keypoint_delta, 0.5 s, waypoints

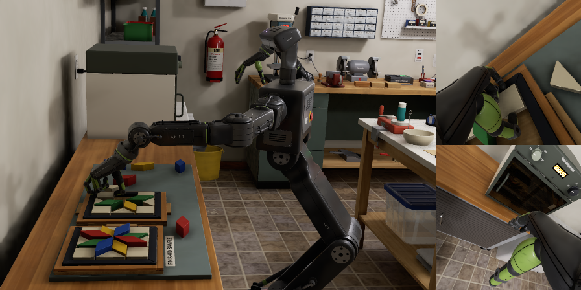R 161 355 2502, 1 100 0, -100 1 5, 96, tips 15 -12 123, 21 106 124, 4 106 125, -13 107 122, -28 104 102. L -314 585 1566, 2 100 1, 100 -2 10, 32, tips 16 -15 108, 16 -79 109, 6 -45 63, -10 -43 56, -22 -41 51. Base. Camera 615, 1 25 97, 100 -4 0

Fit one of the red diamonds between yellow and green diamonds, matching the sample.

R499500500t500500500 L507479544497499492505499506t500500500i500500499m500502509r500501506l500502505 B500500500
